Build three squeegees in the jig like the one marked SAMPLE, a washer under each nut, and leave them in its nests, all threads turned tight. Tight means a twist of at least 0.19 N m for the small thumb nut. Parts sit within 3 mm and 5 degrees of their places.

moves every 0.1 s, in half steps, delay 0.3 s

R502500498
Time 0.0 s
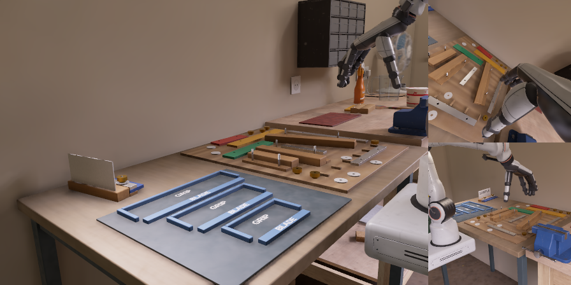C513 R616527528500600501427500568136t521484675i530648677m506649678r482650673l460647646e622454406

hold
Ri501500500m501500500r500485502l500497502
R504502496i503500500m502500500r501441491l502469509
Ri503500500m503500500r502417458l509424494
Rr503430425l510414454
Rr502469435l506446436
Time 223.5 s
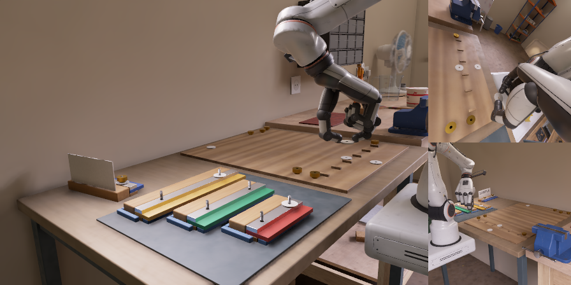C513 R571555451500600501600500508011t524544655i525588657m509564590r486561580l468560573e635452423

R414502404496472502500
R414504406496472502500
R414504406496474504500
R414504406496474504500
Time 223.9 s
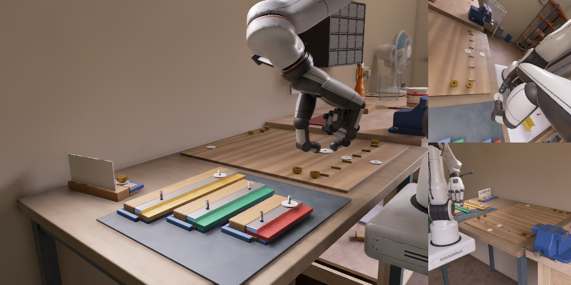C513 R552555431501600502596499528011t524543655i525588657m509564589r486561580l469559572e617452423

R416504406496474504500
R424508415498474504500
R431516423498476504500
R446532442496482504500
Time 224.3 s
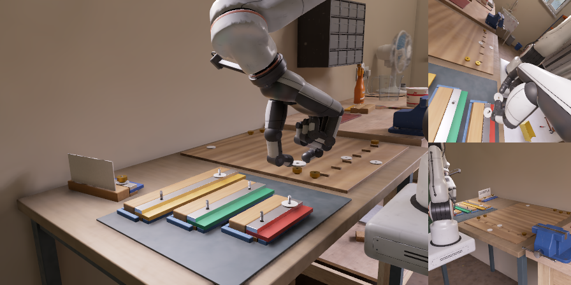C513 R533555411501600502589498546011t524544655i525588657m509564589r486561580l469559572e599457415

R464544460498488504500
R483546479
R496542492
R502530498
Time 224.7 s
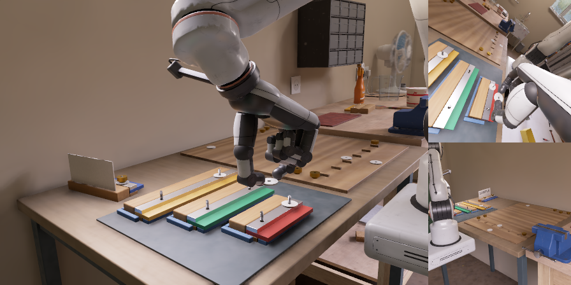C513 R519560397501600501581499559011t524543655i525588657m509564589r486561580l469559572e587463407

R504518500
hold
R502504500498500500500t501504499i501495498
Rt501503499i501497498m500500501r500500501l501499501
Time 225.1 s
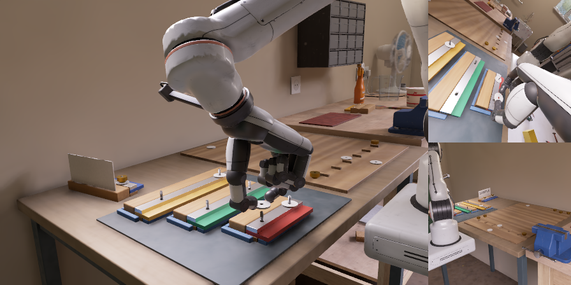C513 R517567395500600501580500560011t524543655i525588657m509564589r486561580l469559572e585464406

Rm500499503r500499502l501499502
Rm500499504r500499503l501499503
Ri500497499r500499503l501499503
hold
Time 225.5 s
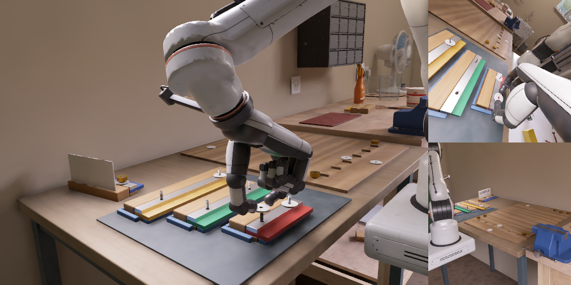C513 R517568395500600500580500560011t525543655i525588657m509564590r486560580l469559573e585464406

hold
hold
Rm500500501
hold
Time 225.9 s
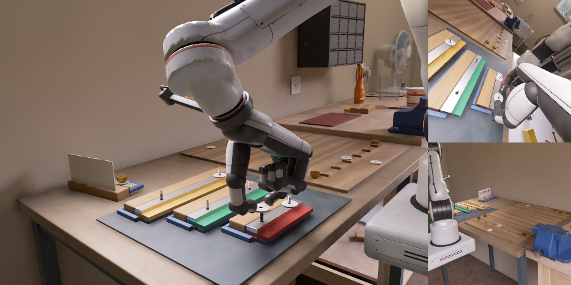C513 R517568395500600500580500560011t525543655i525588657m509563593r486559584l470558576e585464406

R506502500
hold
R504504500
R504508500
R504510500
R504510498
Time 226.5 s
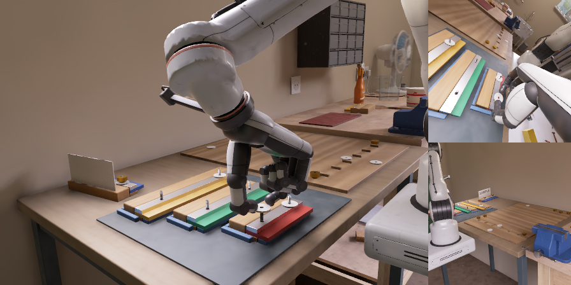C513 R517568395500600500580500560011t525543655i525588657m509563594r486559584l470558576e585464406

R504510498
R504512500
R504512500
R502512500
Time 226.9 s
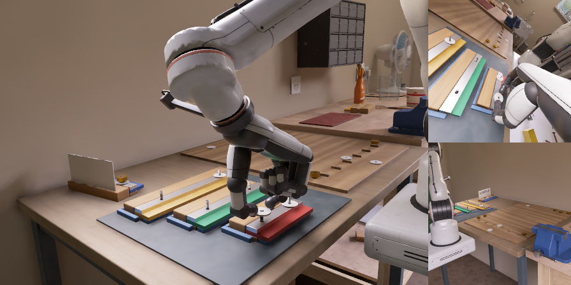C513 R517570395500600500580500560011t525543655i525588657m509563594r486559584l470558576e585465406

R502510500
R504510500
R504510498
hold
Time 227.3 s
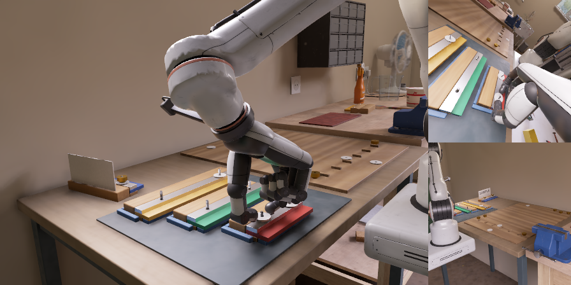C513 R517572395500600500580500561011t525543655i525588657m509563594r486559584l470558576e584465405

hold
hold
R504502500t500502499i500498499
R504504500t500501500i500499500
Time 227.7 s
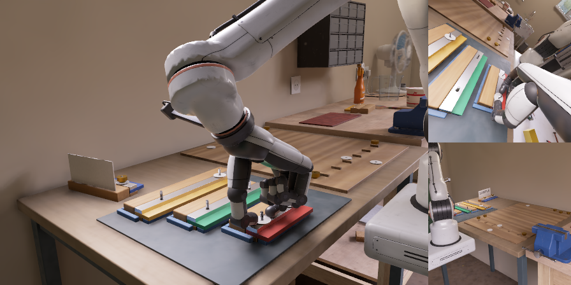C513 R517573395500600500580500560011t525543655i525588657m509563594r486559584l470558576e583465405

Rt500499500i500501500
Rt500498500i500502500
Rt500497500i500503500
Rt500496500i499504500
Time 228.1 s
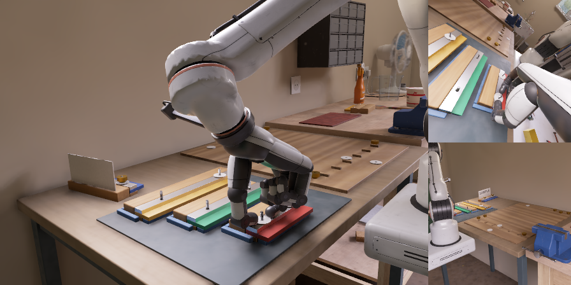C513 R517574395500600500580500560011t525543655i525588656m509563594r486559584l470558576e583465405

Rt500498500i499504500
R502500500i499504501
R502492500
R504480500
R504460498m500499504r500499503l500499502
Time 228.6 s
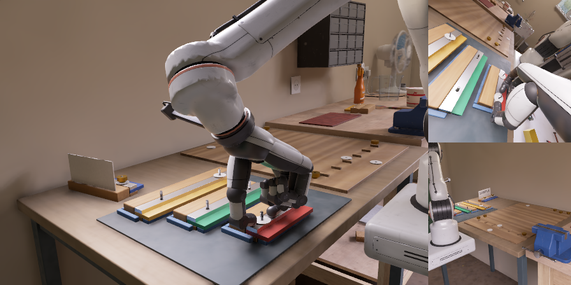C513 R517574395500600500580500560017t525539655i524592656m509563594r486559584l470558576e583465405

R504446500i500499500m500499507r500497505l500498506
R512442511500502500500m500500508r500497505
R521444525500506500500t499500500i500500499m500500506r500498504l501499505
R534456546500512500500r500500503
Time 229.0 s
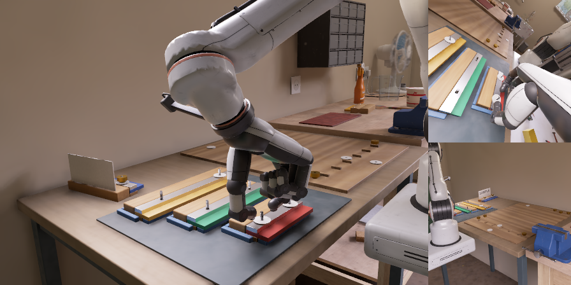C513 R517567395499600500580500561018t525539655i524594657m509562597r486558586l469557577e586464406

R549472566500516498500m500500502r500500503l501500502
R562488585502520498500r500501502
R570498595502522498500m500500501r500501502l500500501
R572502599502524498500
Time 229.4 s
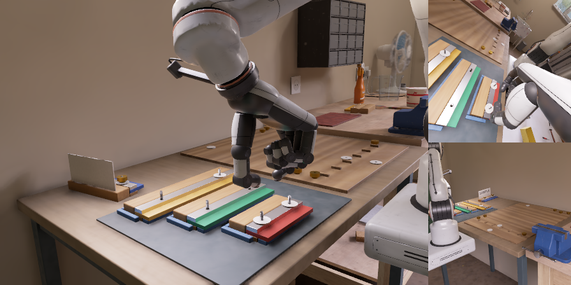C513 R522556402499600499583501556017t524539655i524594656m509562604r486556591l470555583e595458413

R574500603502524498500
R576500603502524498500
R576502603502526498500
R576502603504526496500
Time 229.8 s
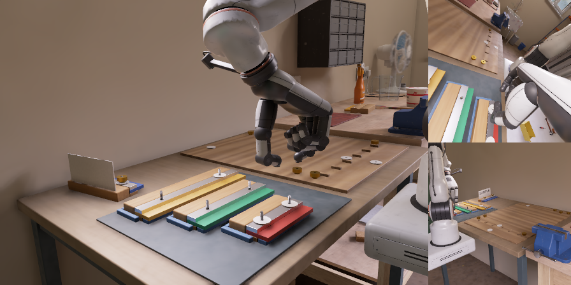C513 R536555423499600499591502541017t524539655i524594656m509561605r486557593l470555584e610454422

R576502603504524496500
R574502601502524498500
R574502603504524498500
R574500603504524496500
